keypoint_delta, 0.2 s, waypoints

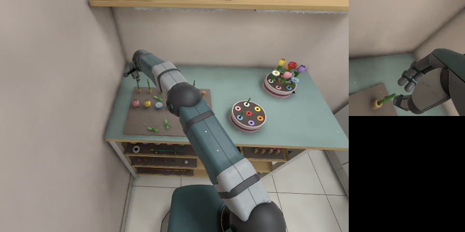R -211 662 716, -2 100 3, -48 -4 88, 17, tips 15 31 125, 24 63 125, 6 63 125. Camera 790, 0 82 57, 100 0 0

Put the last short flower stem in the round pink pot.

R500519500t500500500i500500500m500500500
